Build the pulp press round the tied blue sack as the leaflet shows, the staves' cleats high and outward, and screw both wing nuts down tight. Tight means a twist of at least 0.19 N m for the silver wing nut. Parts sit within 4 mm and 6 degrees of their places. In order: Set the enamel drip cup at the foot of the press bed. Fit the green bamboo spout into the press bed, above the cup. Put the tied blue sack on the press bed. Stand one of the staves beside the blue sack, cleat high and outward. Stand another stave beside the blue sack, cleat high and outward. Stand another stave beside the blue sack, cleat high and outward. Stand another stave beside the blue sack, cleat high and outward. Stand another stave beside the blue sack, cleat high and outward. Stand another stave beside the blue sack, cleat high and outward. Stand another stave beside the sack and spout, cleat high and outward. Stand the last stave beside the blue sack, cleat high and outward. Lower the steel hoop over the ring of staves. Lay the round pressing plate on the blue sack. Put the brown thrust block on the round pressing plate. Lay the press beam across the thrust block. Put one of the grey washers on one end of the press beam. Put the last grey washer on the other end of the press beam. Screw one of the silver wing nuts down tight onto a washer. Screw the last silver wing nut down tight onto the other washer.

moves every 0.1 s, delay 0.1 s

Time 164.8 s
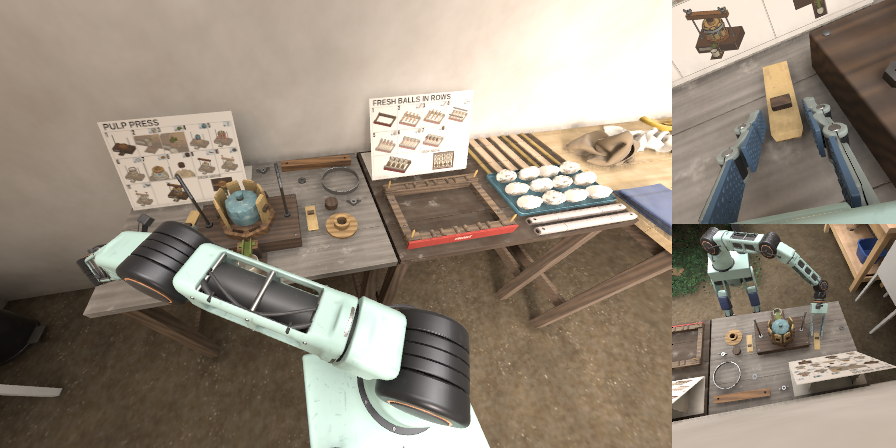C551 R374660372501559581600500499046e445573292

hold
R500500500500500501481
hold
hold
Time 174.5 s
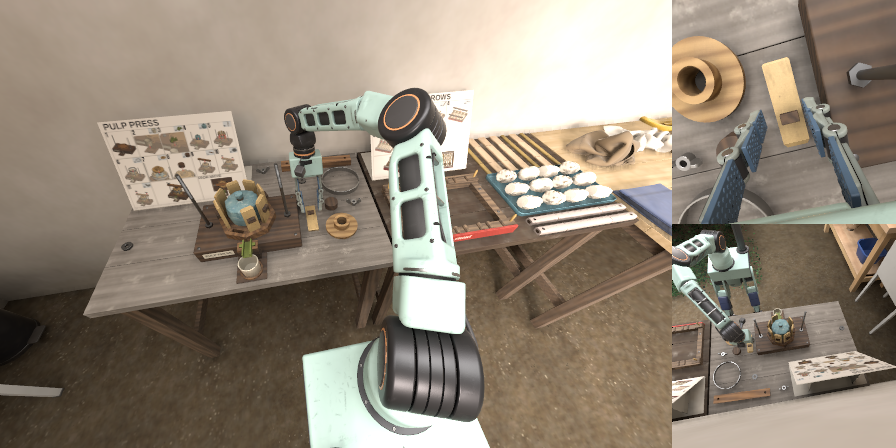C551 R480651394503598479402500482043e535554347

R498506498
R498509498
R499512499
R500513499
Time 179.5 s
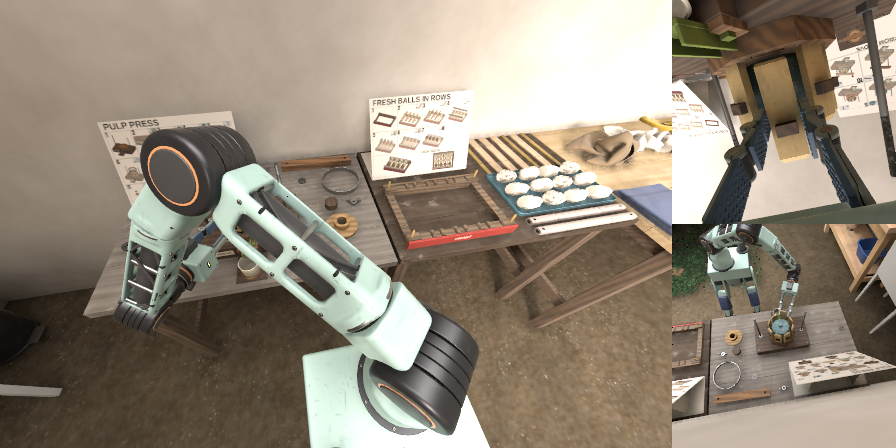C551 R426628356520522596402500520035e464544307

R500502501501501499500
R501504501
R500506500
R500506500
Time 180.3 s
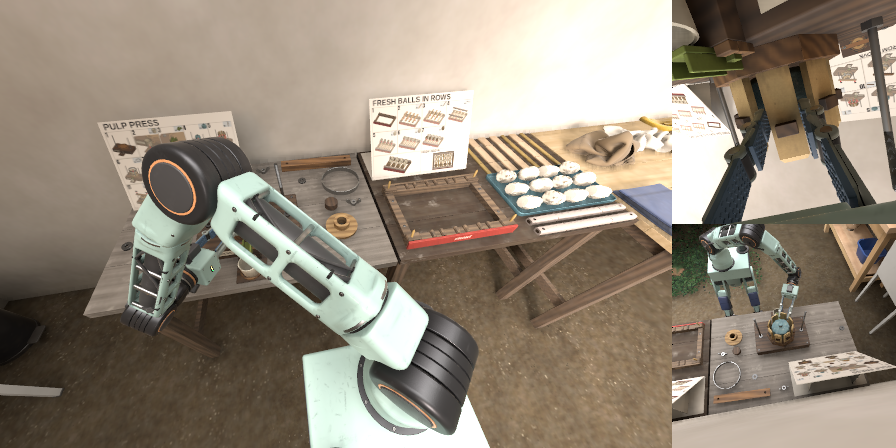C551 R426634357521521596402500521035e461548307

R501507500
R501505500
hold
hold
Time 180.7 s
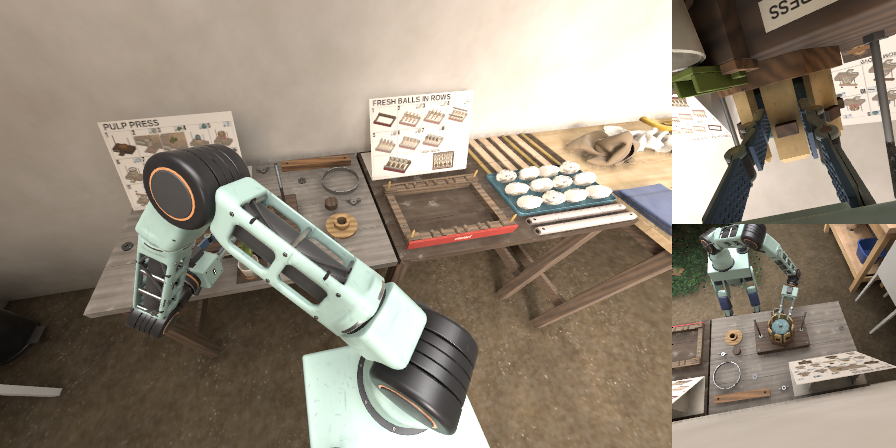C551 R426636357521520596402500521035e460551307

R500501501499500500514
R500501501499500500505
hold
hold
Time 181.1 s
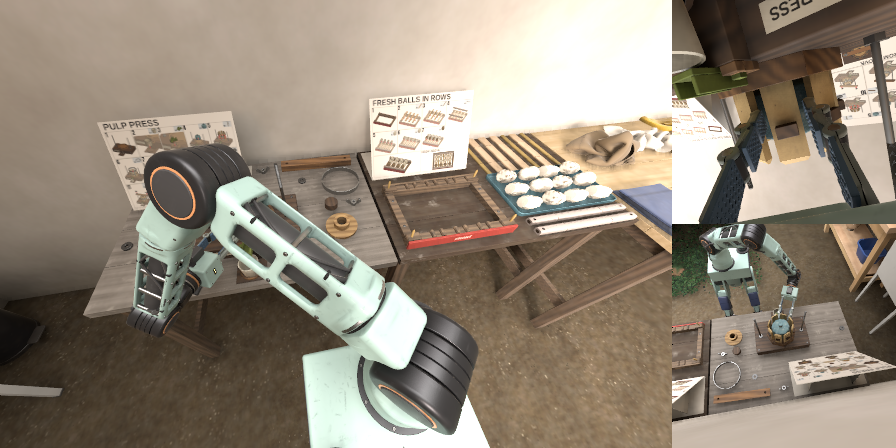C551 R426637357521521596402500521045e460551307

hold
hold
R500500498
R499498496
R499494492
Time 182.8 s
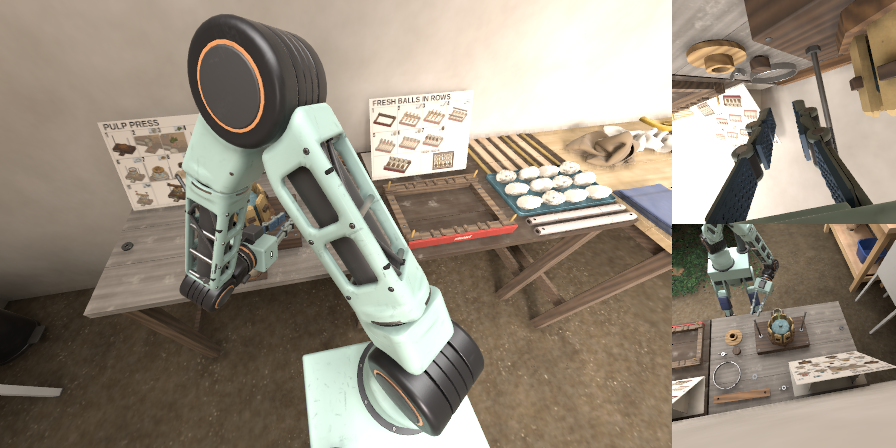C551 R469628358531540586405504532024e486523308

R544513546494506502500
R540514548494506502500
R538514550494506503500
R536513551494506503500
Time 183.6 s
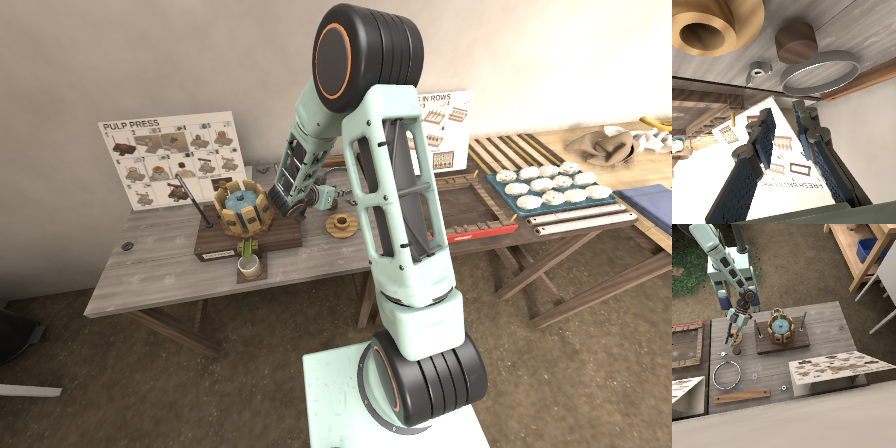C551 R503639402541558570412504548024e510523323

R531514552494505506500
R527516546494504506500
R522517537495503506500
R515515526497502504500
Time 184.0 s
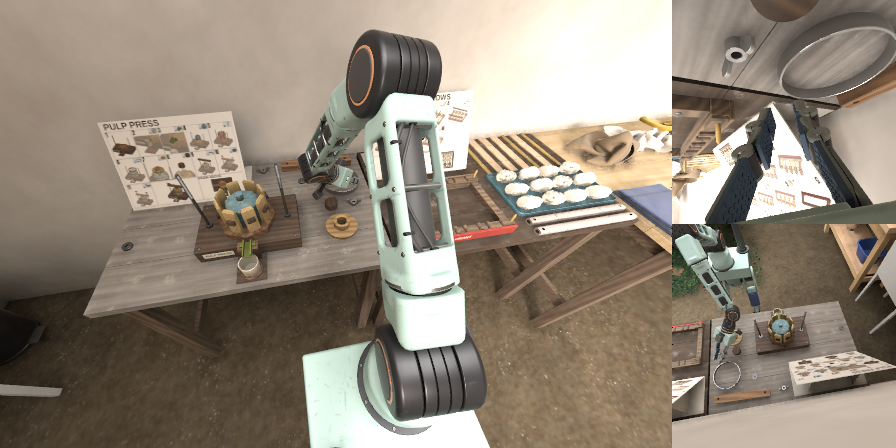C551 R517646422541568561416501555024e519530332

R509512516499501502500
R503507508500500501500
R500502503500500501500
hold
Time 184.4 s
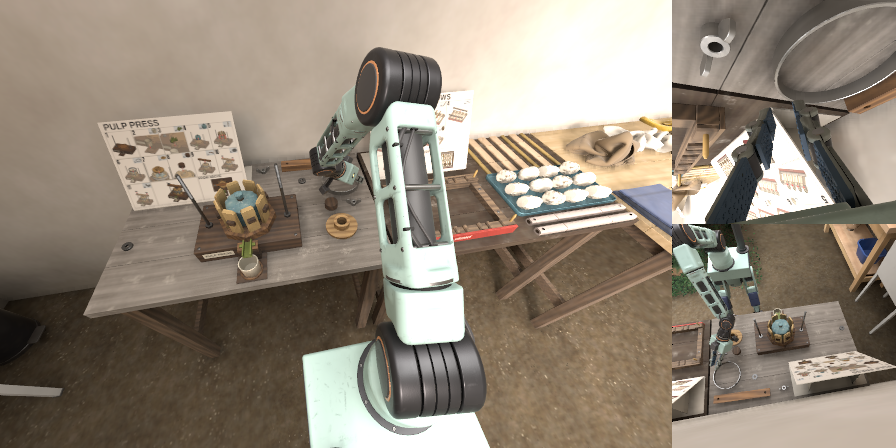C551 R520650428540570559417500556024e522536337

hold
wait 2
R500503500
R500506500
R501511500
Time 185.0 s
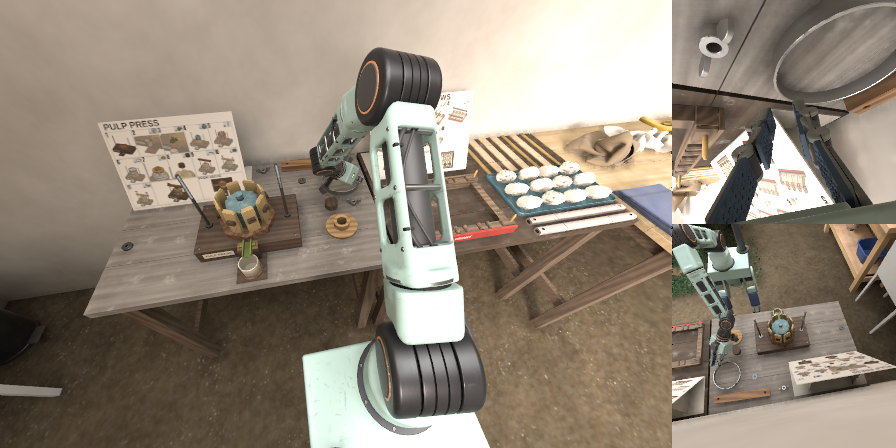C551 R520651429540571559417500556024e522536337

R501515500500500499500
R501516500e501512508
R500515501e502511507
R500510501e500507504
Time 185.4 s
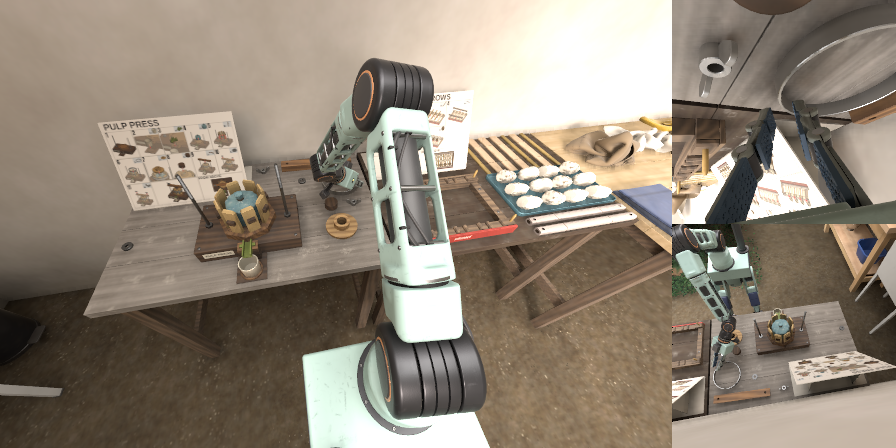C551 R520656429540570559417501556024e522540339

R499506500
hold
hold
R500500500
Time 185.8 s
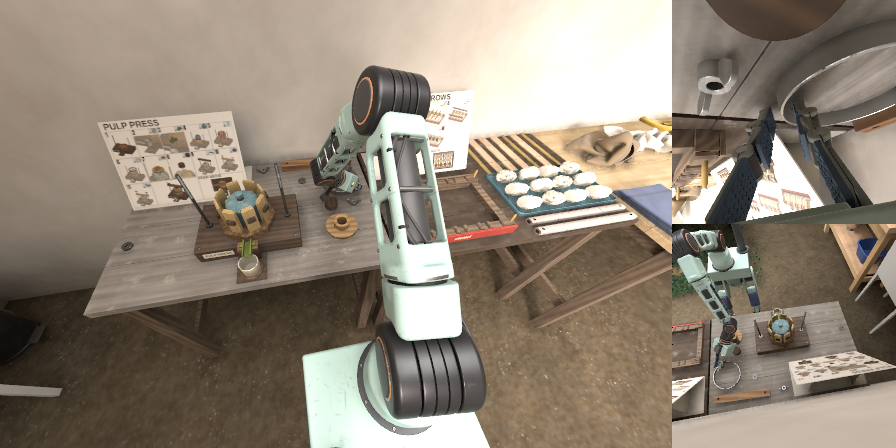C551 R520659429540570559417501556024e522542341

R500500500500500500476
hold
hold
hold
hold
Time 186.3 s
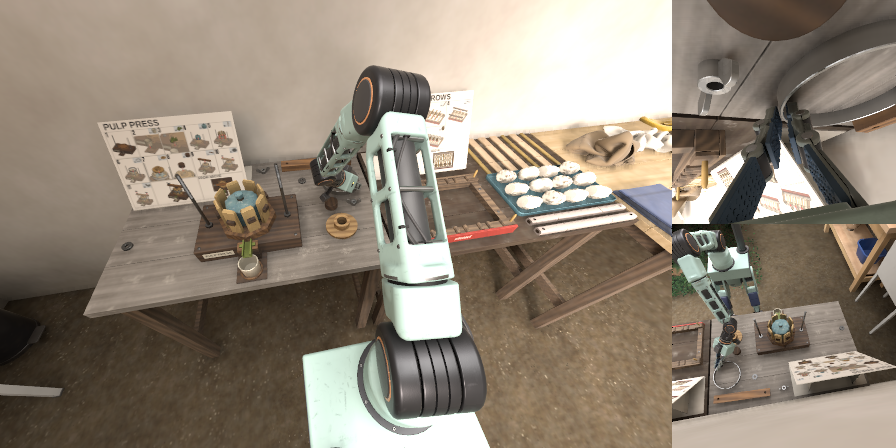C551 R520659429540570559417501556004e521542341

hold
hold
hold
R500497500
R500492500
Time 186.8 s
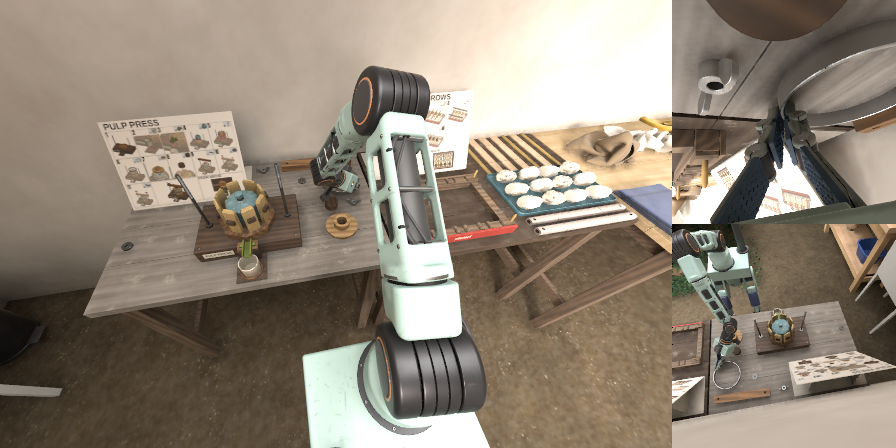C551 R520659429541570558417501556003e521542341

R499483499500500501500
R498475497
R496466492501502501500
R493460485501503501500
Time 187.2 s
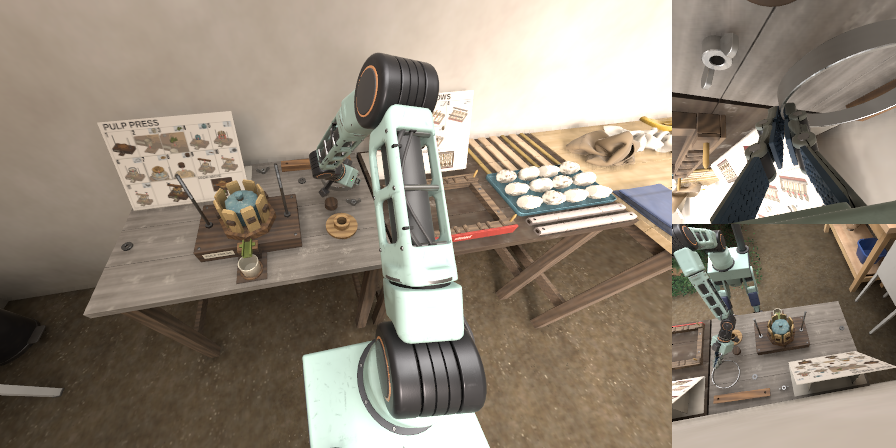C551 R520651427540571558417501556003e522537338

R489455477500505501500
R485452470500507500500
R482452465500508499500
R479451463500509499500
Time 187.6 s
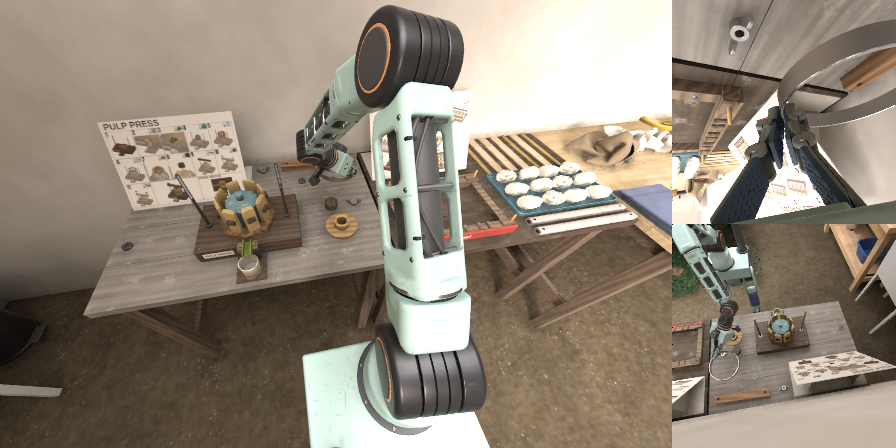C551 R516635419543571556421500561003e521524327

R479450463499509499500e496478472
R479450464498509499500
R480449466498509499500
R479448467499509500500
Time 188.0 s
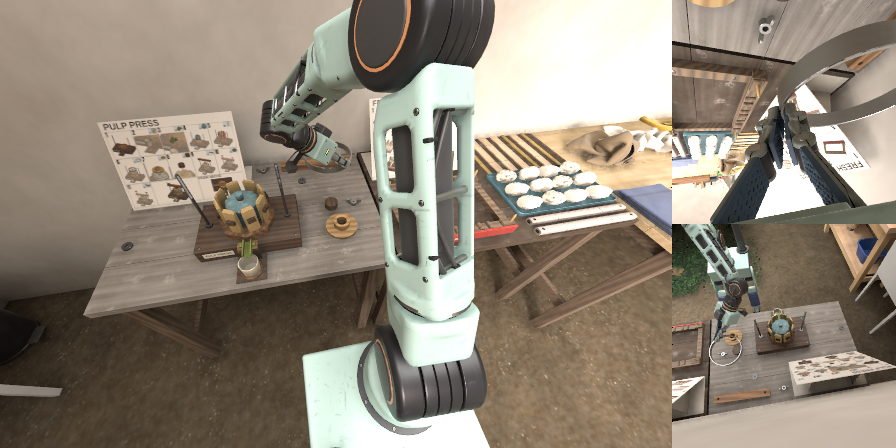C551 R507613403551571549429502571003e519514314

R479448467500509502500
R480449466500509503500
R482456468500508503500
R484465474500506503500
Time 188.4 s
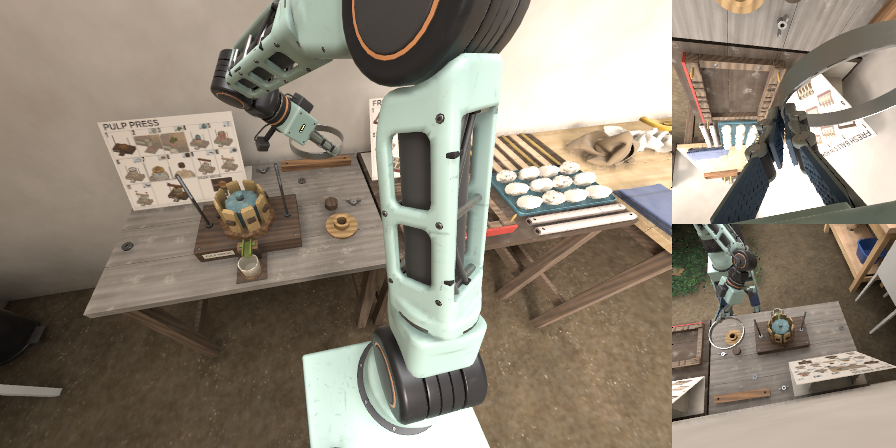C551 R497589386555573540440502580003e518507302

R489477482500505502500
R493487488
R497494495501502501500
hold
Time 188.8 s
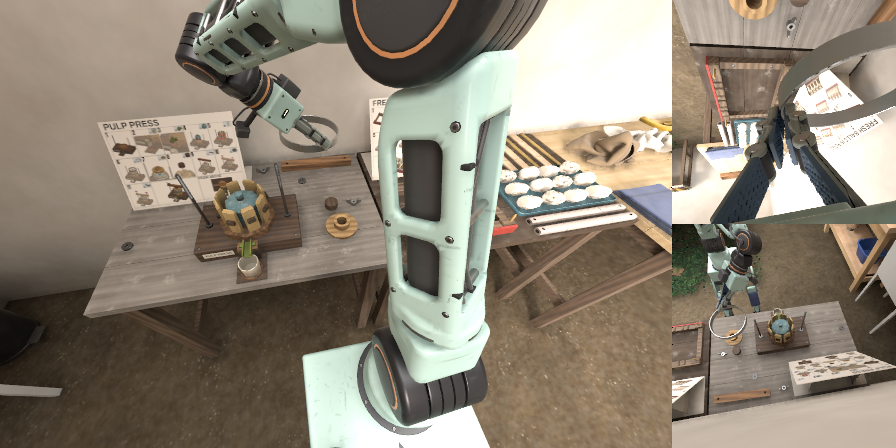C551 R493580379556575537444501583004e517505297

hold
hold
hold
B505504500
B513511500
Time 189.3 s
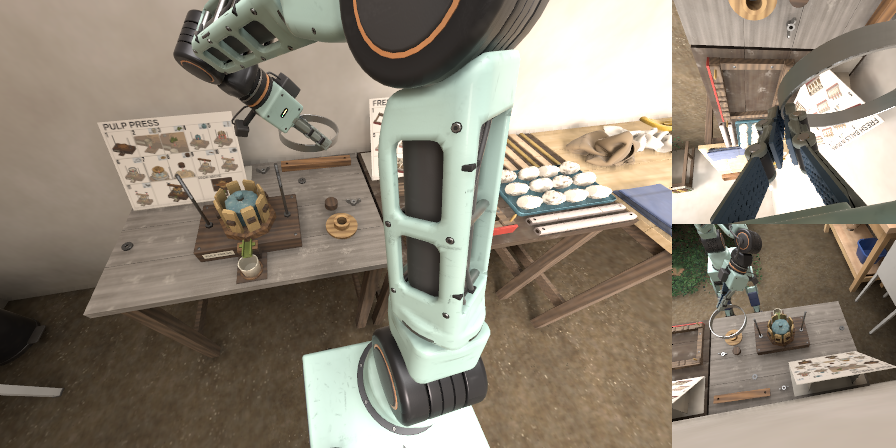C551 R493580379555575536445500583004e517505296

B522518500
B530525500
B535529500
B538532500
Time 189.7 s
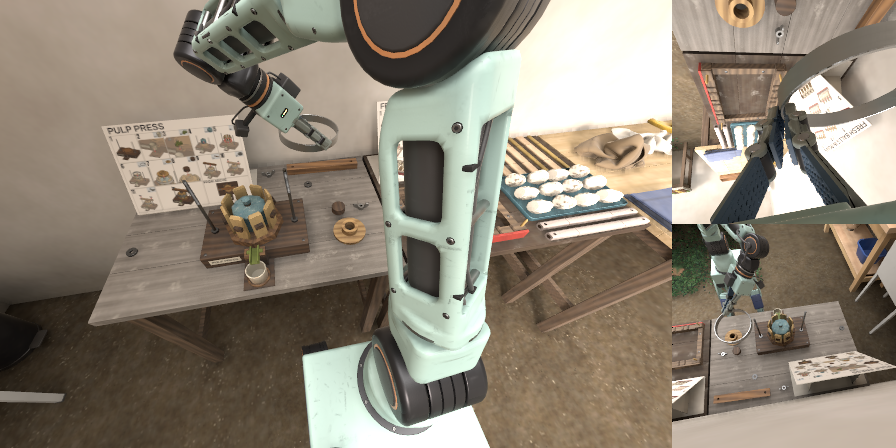C551 R493580379555575537445500583004e517505296

B539532500
B537531500
B534528500
B528523500
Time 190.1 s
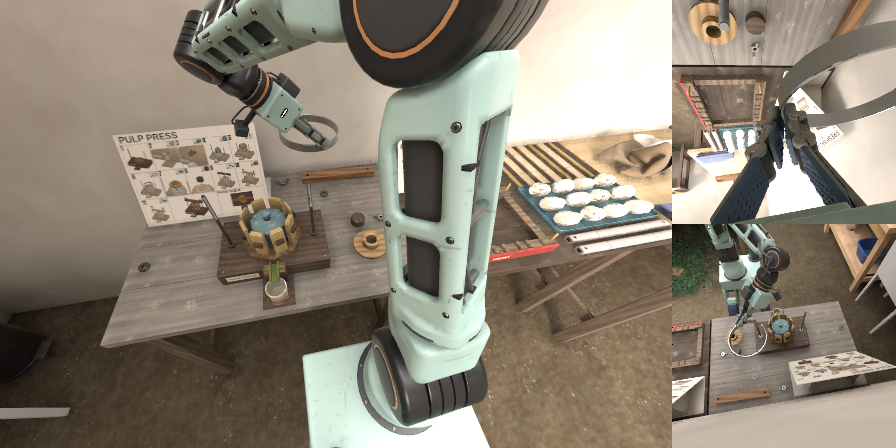C551 R493580379555575536445500583004e517505296

R501499499 B521517500
B513510500
hold
hold
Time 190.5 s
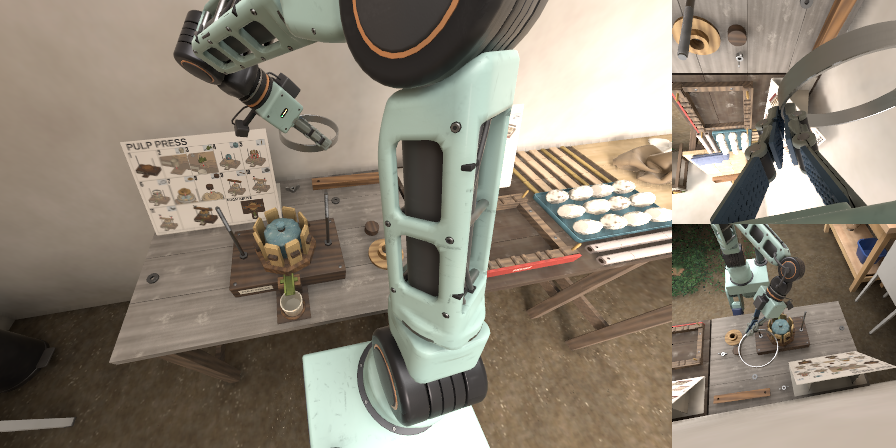C551 R493580379556575536445500584004e517505296

hold
hold
hold
hold
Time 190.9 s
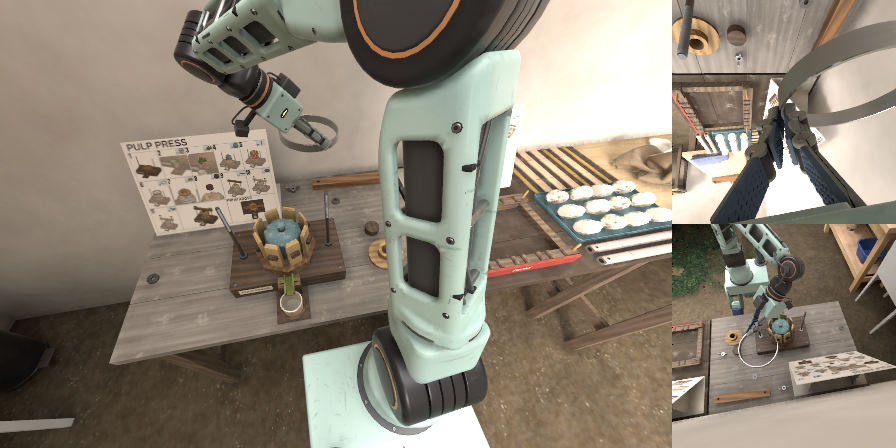C551 R493580379555575537445500583004e517505296

R497500495500501500500
R493503489500502501500
R486508479499504501500
R479513471498506500500
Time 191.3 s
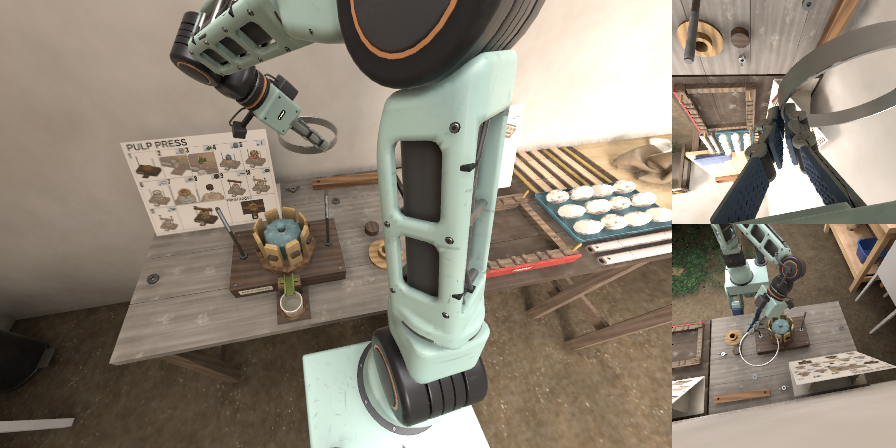C551 R492581377556575535446500584004e517505296

R472521463498507499500
R469526458498508498500
R470527454500509498500
R472526453501510498500
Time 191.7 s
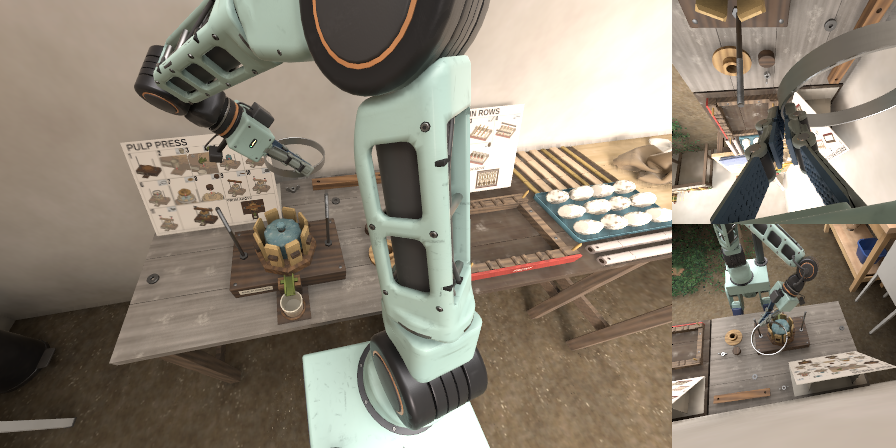C551 R481590362560575527455504589004e510508300

R477525451502512498500
R481524451503513498500
R487525458503511499500
R491526466503509500500
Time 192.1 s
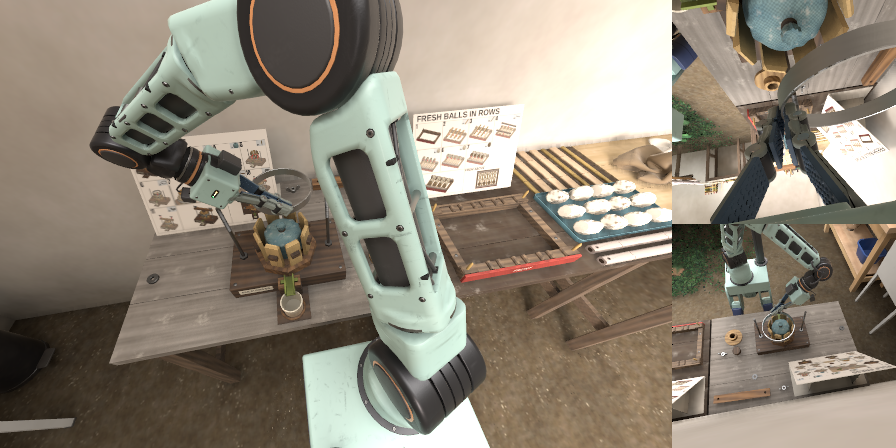C551 R471599343566572520469503595004e499513302

R495524479502506500500
R497521489500503500500
R499515497
R500508500
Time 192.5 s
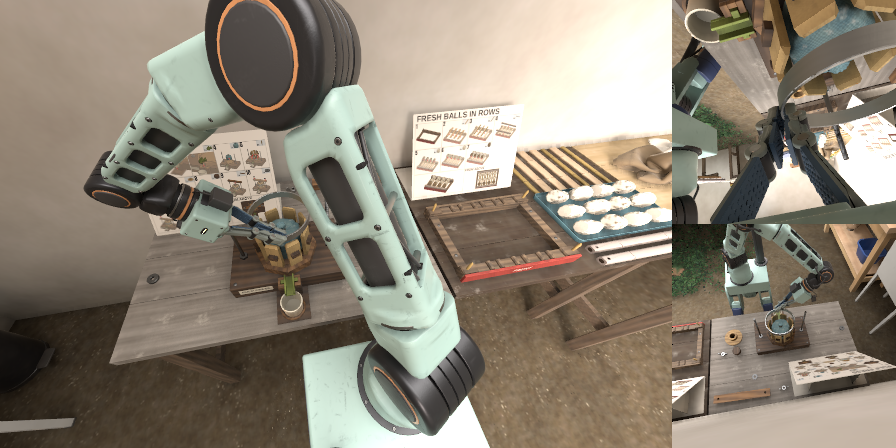C551 R468611331569571514480500598004e493517304

hold
R500500500
R499499500501500500500
hold
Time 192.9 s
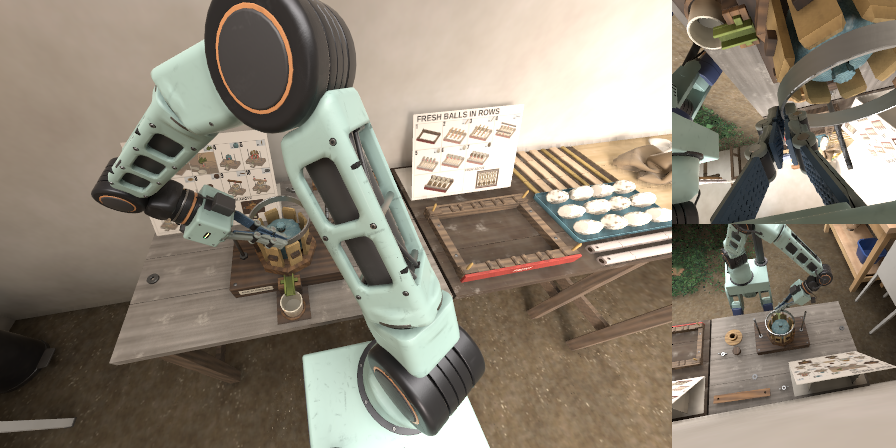C551 R468614330569571514480501598004e492517305

hold
R500500500
R499501499
R498502499500501499500
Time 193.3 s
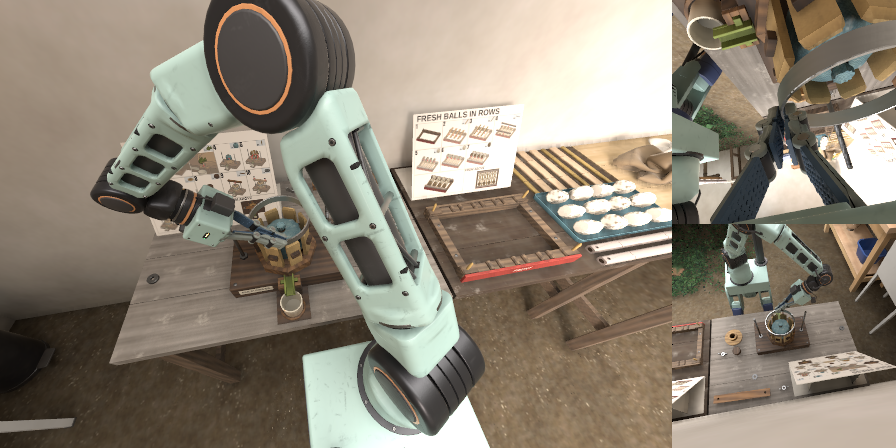C551 R467614330569571514480500598004e492517305

R498503499499501499500
R498504499
R499505499
R500508500500500500500
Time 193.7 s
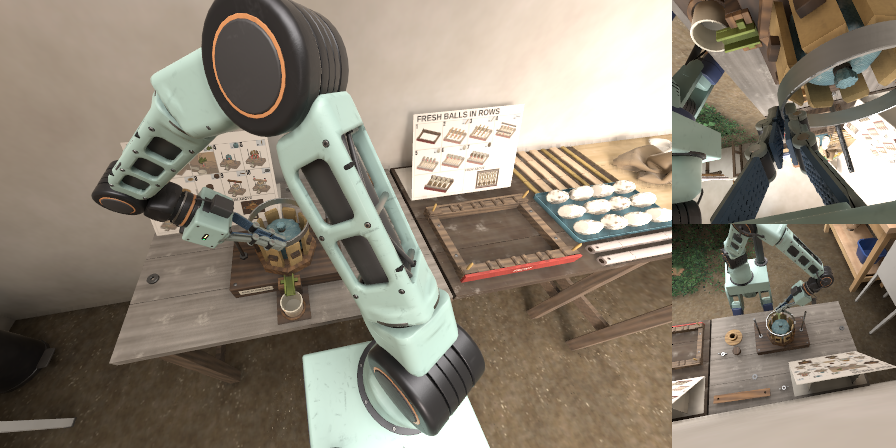C551 R467615330570571512481502598004e491519306

R500509500499500499500
R500507501497500499500
R500504502496500499500
R500502502494500499500
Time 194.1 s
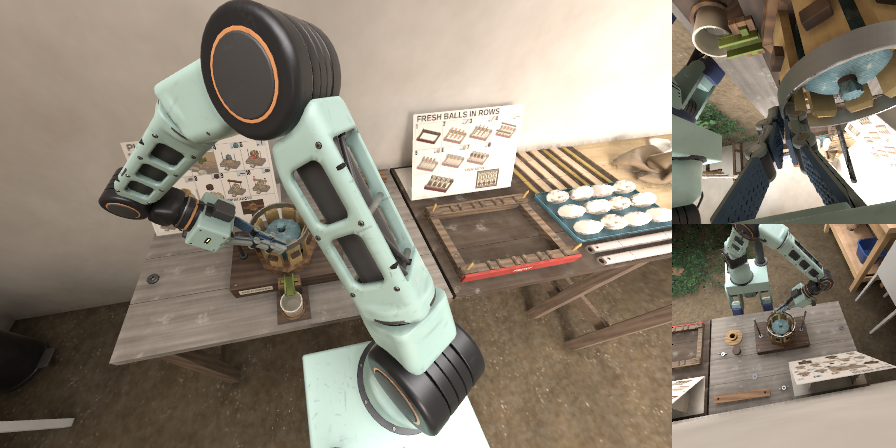C551 R467619330571570510481505598004e489521308

R499501502494500499500
R499501501495500499500
R500500501497500499500
R500500501499500500500
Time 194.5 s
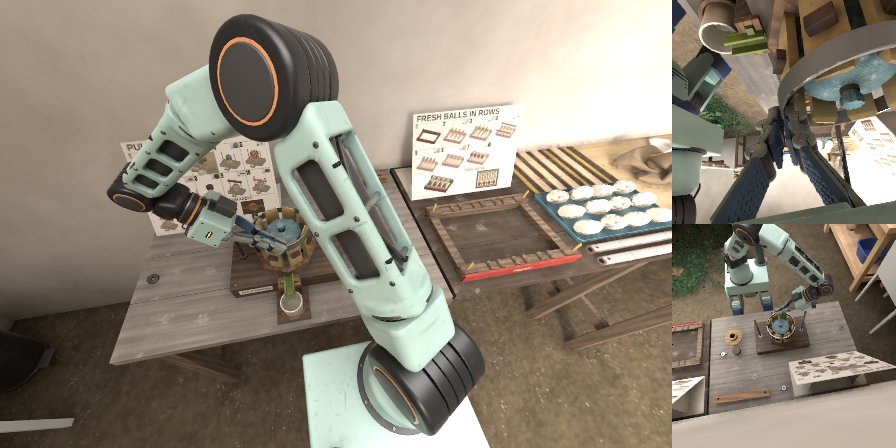C551 R466620331572570504481513597004e488524311

R500500500
hold
hold
R500501500500500500514
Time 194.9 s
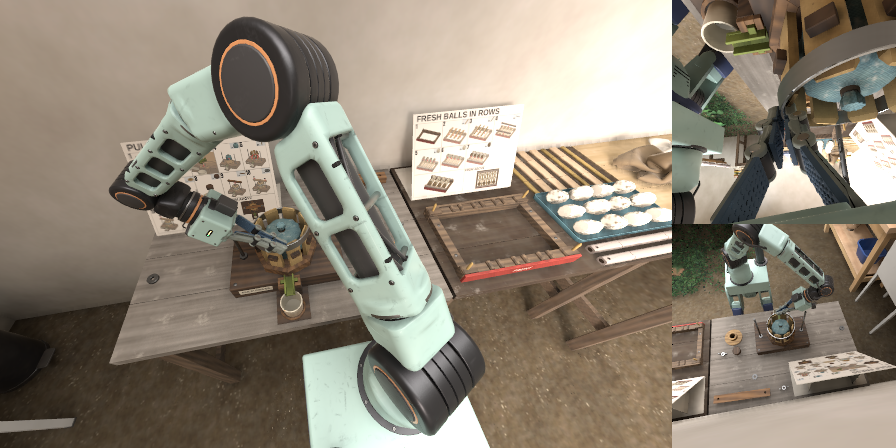C551 R466620331572570502481516597004e488524312

R500501500500500500506
hold
hold
R500500500
R500497500
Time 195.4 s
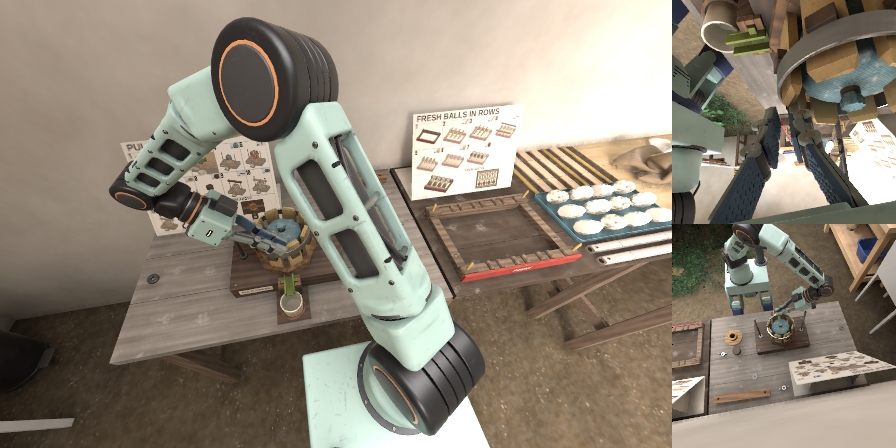C551 R466620331572569502482516597012e488524312

R500493500
R500486500
R501479500500501500540
R506475498500502501540
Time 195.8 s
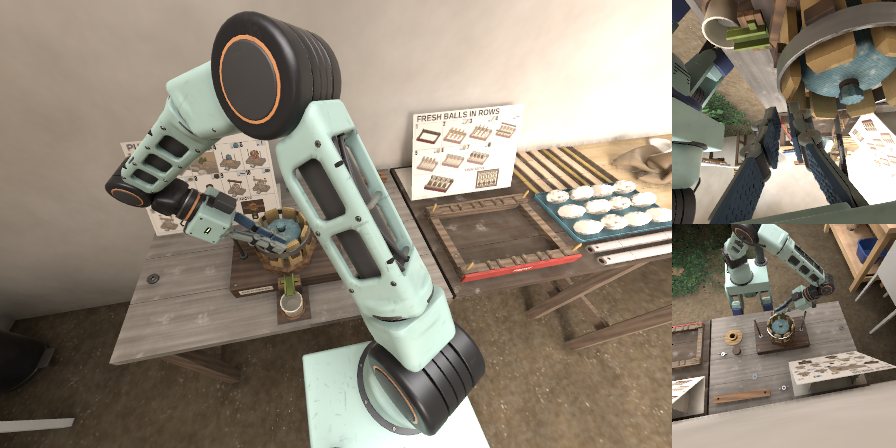C551 R467617331572570503481516597012e489522311

R513475497501503502540
R525481494501505503540
R536491491501508504540
R545503491502511506528
